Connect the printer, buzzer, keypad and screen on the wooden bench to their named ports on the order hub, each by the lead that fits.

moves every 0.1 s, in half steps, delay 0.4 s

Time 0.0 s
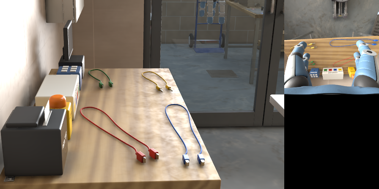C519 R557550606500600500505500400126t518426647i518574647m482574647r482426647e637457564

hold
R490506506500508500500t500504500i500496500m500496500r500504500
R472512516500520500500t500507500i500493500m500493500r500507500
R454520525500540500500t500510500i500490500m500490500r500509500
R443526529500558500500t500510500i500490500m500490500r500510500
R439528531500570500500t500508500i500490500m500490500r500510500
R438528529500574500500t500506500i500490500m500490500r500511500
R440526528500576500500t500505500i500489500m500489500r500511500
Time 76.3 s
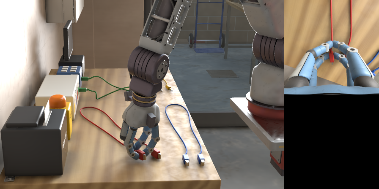C519 R498623507490598518587499550000t519498646i518507648m482510646r482489646e545481521

R482494508502548499500
R482496508502548499500
R482498508500548500500
R482498508500548500500
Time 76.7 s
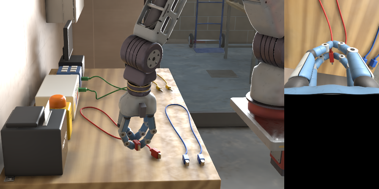C519 R496618508496598520597500523000t519499645i518507648m482510646r482489646e547479524

R483500505500548500500
R483500505500548500500
R481502506500548500500
R480502504500548500500
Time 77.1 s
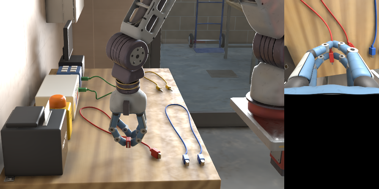C519 R493617510503598521599499487000t519499645i518507648m482510646r482489646e543481525

R480504504500548500500
R480506504500548500500
R480512504500548500500
R482516503500546500500
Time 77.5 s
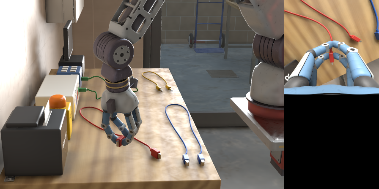C519 R489617511510598518588500453000t519499645i518507648m482510646r482489646e539483526

R487522500500542500500
R496528499500536500500
R497528499500522500500
R500526500500508500500i500449453m500453461r500548461
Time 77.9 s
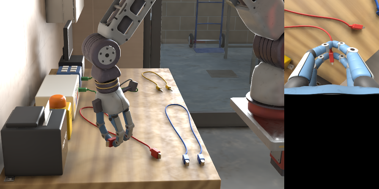C519 R485618512516598514569500428000t519499645i518507648m482510646r482489646e535487528

R500516500t500524483i500459468m500463474r500538474
Rt500501496i500486490m500487493r500515493
Rt500485500i500509498m500507500r500495500
Rt500484501i500514499m500510501r500492501
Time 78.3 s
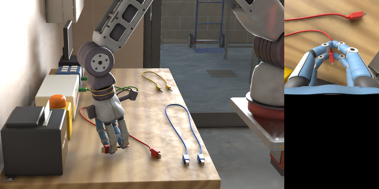C519 R484624512519598510548500412000t519499645i518507648m482510646r482489646e530491528

Rt500488502i500515501m500510501r500491501
Ri500508501m500506501r500494501
Rm500501500r500498500
R500498500t500497500i500502500m500501500r500498500
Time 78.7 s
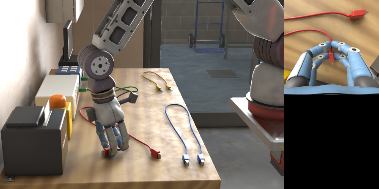C519 R484626512519598510548500412000t519493645i518506645m482512646r482488646e529492528

R500488500499500503500t500495500i500504500m500504500r500495500
R502478499496500508500r500496500
R503472501493500513500
R505472503491500518500
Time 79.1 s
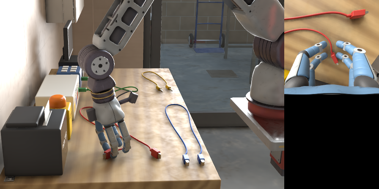C519 R484626512519598510548500412022t519481647i518520646m482520647r482480647e529492528

R503476503490500516500
R503482501493500511500
R503490501497500505500
R502496499
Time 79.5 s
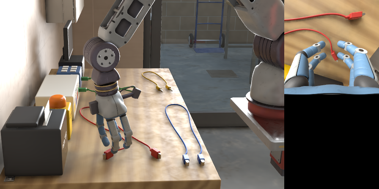C519 R484621512512599507548500412031t519477647i518523646m482524647r482476647e533488529

hold
hold
R492502502486488494500t500502500i500499500m500498500r500502500
R487506506473476487500t500505500i500496500m500495500r500505500
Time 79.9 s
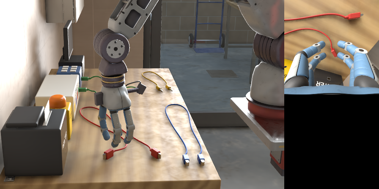C519 R485618512505600503548500412031t519476647i518523646m482524647r482476647e538482532

R484508509467470481500r500505500
R485506505466468479500t500504500i500496500m500495500r500505500
R484506503468468477500t500504499i500495499m500494498r500506498
R484506503469468476500t500514495i500480493m500479492r500521492
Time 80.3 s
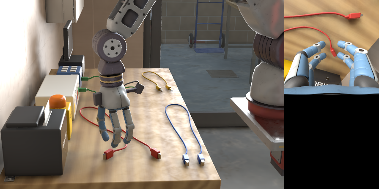C519 R484618512508600496553492416029t519478646i518523646m482523647r482477647e537483533

R482508503471470475500t500500501i500499500m500500501r500500501
R484510503476474476500t500496502i500504502m500505502r500495502
R492518500487484485500
R497522499
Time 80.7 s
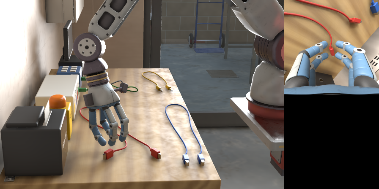C519 R481619513524595479566468432020t519483646i518519646m482518646r482483646e528489540

R500522500
R500520500500500500500
R500512500497500497500
R502508499496500495500
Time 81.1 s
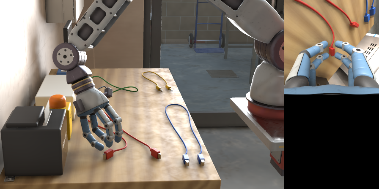C519 R479622513543585470570447451018t519483647i518517646m482516646r482484646e518500542

R505506496m500497500
R510506493m500496500
R514504491m500495499
R514504491503500503500t500497500
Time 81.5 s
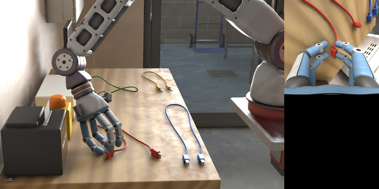C519 R479625513545584469569446452018t519483647i518517646m482521647r482483646e516503542

R514504491507500508500m500495499
R514504491508500512500t499497501
R514504491512500519500t499497501
R514506491519500526500t500498501i500499500m500498500r500501500
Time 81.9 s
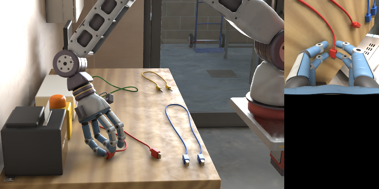C519 R481625511545584469569445453017t519484646i518517646m482519647r482483646e516503542

R513508489523500533500t500503499i500492497m500491497r500507497
R514510491526502536500t500514495i500477490m500476490r500523490
R515510493530502541500t500523488i500466480m500463479r500535480
R511510495531500545500m500463478
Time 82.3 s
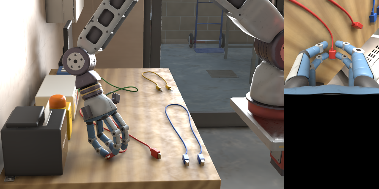C519 R483626510535590475575457449018t518484646i518517647m482518647r482483646e520498539

R506506494520500529500t500492504i500513506m500498500r500497503
R503504497r500496503
Rm500499501
Rm500498501r500498502
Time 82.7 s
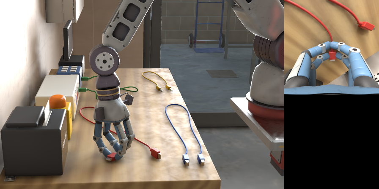C519 R485627509509599494582489443000t518493642i518503640m482517646r482487644e530489532

Rt500500501i500500501m500500501r500498501
Rt500504500i500496500m500501500r500499500
hold
Rt500505500i500495500
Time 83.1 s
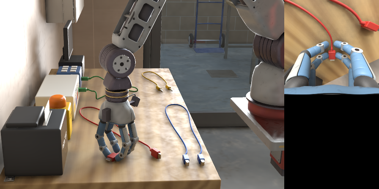C519 R485627509500600500582500443012t518486646i518514646m482518646r482484646e535486529

Rt500504500i500496500
R502508499500500500500t500504500i500496500
Rt500505500i500496500
Ri500496500m500501500
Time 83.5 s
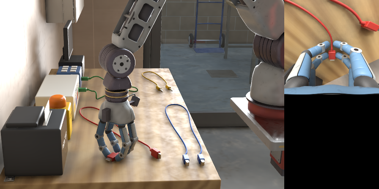C519 R485627509500600500582500443008t518488646i518512646m482518646r482483646e535486529

Rt500504500i500496500
Rt500505500i500495500
Rt500506499
Rt500507499i500494499
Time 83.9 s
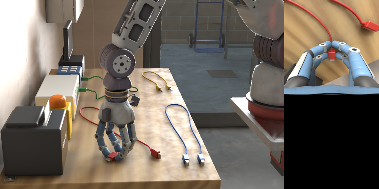C519 R485627509500600500582500443000t518492646i518508646m482518646r482483646e535486529

Rt500503499i500497499
Rt500517491i500476487m500479492r500521491
Rt500530480i500459470m500460478r500539477
Rt500538470i500450454m500451464r500548463
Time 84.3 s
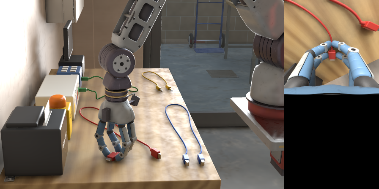C519 R485627509500600500582500443000t518494648i518508648m482519646r482483646e535486529

R502506499i500451455r500547464
R502496499m500453465
R502480499i500452456
R500462500
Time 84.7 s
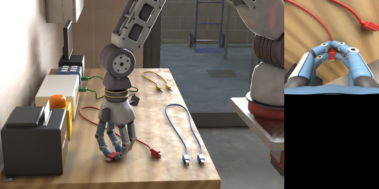C519 R485627509500600501582500443000t518495647i518506647m482516645r482486645e535486529

R500458500
R500472500
hold
Rt500536472
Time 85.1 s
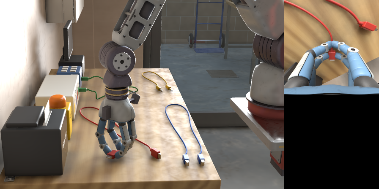C519 R485625508500600500582500443000t518497646i518506646m482516645r482486645e536485529

hold
R500496500
R500476500
R500458500
R500466500
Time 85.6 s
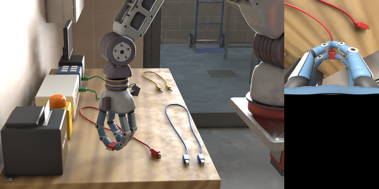C519 R485619508500600500582500443000t518497646i518506646m482516645r482486645e539482531

hold
hold
R500500500
hold
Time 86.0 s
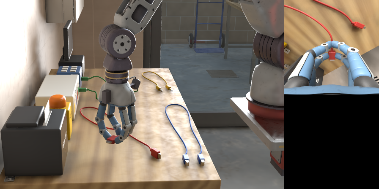C519 R485615509500600500582500443000t518497646i518506646m482516645r482486645e542480532

R503500495 B501500499
R507500489500498500500 B502500496
R511500482 B503500493
R517500476500496500500 B504500491
R522500470500494500500 B506499489
R525500466500494500500 B507499486
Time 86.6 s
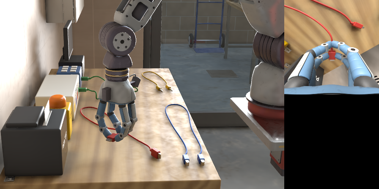C519 R485613508500600500582500443000t518497646i518506646m482516645r482486645e543479532

R529500461500494500500 B507500483
R533500454500492500500 B508500482
R535500451500492500500 B509500481
R537502447500492500500 B510500479
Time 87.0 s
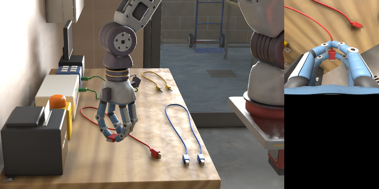C519 R485613508500600500583500443000t518497646i518506646m482516645r482486645e542478533

R540500445500492500500 B510500478
R542500445500490500500 B511501477
R543498444497490499500 B511501477
R542500443497490499500 B511501476
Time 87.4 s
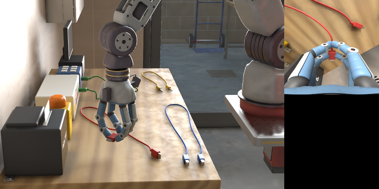C519 R485613508500600500583500444000t518497646i518506646m482516645r482486645e540478534

R542500444500490500500 B511501476
R542502445500490500500 B511501477
R539500450500492500500 B510501478
R536500450500492500500 B509502479
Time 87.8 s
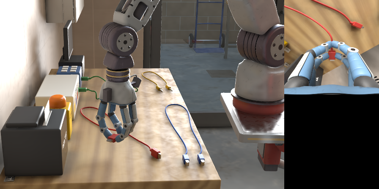C519 R485613508500600500583500444000t518497646i518506646m482516645r482486645e538477537

R534498455499492498500 B509502480
R531500458499494498500 B509501482
R527500464500494500500 B508501483
R526500467500494500500 B506502486
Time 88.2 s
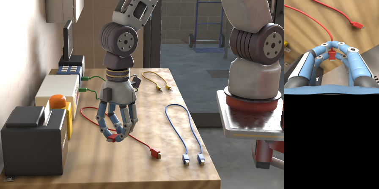C519 R485613508499600500583501444000t518497646i518506646m482516645r482486645e536476539

R521500474500496500500 B505501488
R516500477500496500500 B504500491
R510500486 B503501493
R508500490 B502501496
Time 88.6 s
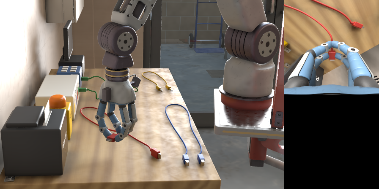C519 R485613508500600500582500443000t518497646i518506646m482516645r482486645e534476541

hold
hold
R500500500
E511505
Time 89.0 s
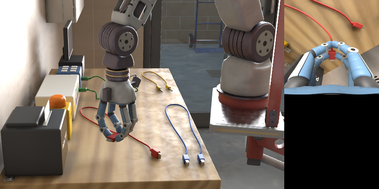C519 R485613508500600500582500443000t518497646i518506646m482516645r482486645e534476542

E536517
E567531
E591542
E594544
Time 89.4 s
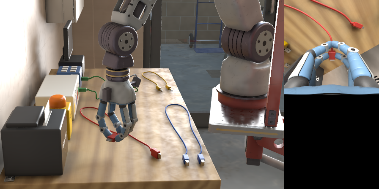C519 R485613508500600500582500443000t518497646i518506646m482516645r482486645e533476542

E575535
hold
hold
hold
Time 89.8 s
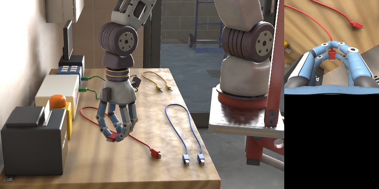C519 R485613508500600500582500443000t518497646i518506646m482516645r482486645e533476542

hold
hold
hold
hold
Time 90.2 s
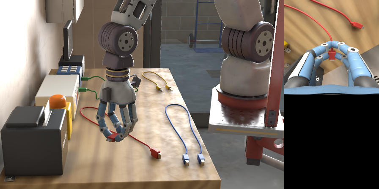C519 R485613508500600500582500443000t518497646i518506646m482516645r482486645e533476542

R495498525500502500500
R488496552500506500500
R486496578500514500500
R485498593500520502500
R485500603500524502500
R487500602500526500500
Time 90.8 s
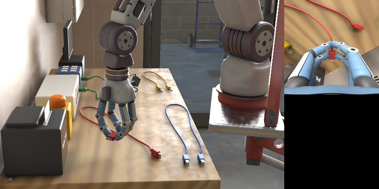C519 R484613512500600500582500442000t518497646i518506646m482516645r482486645e533476543

R486502600500528500500
R486502598502530502500
R486500598502530502500
R486500597502530502500
